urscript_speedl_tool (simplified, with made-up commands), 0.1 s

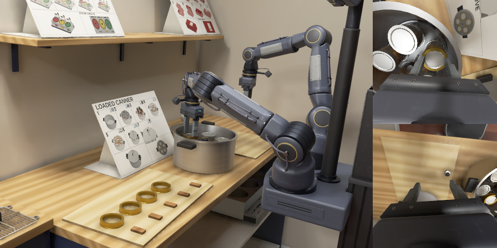R 312 382 1938, 0 100 0, -33 0 -94, 76. L 50 487 1728, 0 100 0, -54 0 84, 53. Base. Camera 613, 2 25 97, 100 -7 0

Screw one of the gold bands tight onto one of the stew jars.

right: speedl(in_tool([0.000, 0.000, 0.000, 0.00, 0.00, 0.00]), a=5)
right: rq_move(80)
left: speedl(in_tool([0.001, -0.007, 0.002, 0.04, 0.00, 2.01]), a=5)
left: rq_move(133)
set_base([0.000, 0.000, 0.00])
